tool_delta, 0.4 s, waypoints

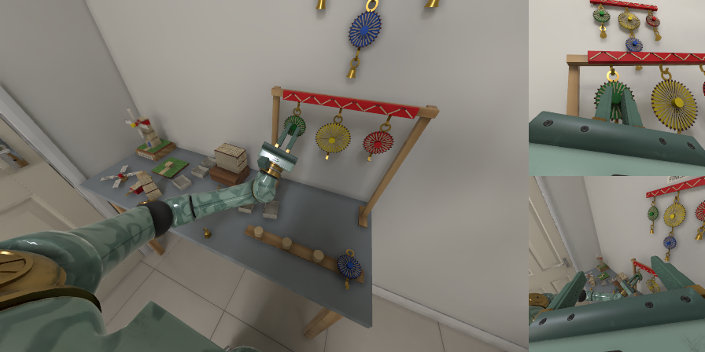R 214 -80 114, -54 8 84, 83 -9 55, 110. L 86 249 488, 47 -68 56, 88 27 -40, 17. Base. Head 24 42. Camera 585, 0 67 74, 100 0 0

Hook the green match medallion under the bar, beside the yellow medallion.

R500500500 L500500500499500499511 B500500500
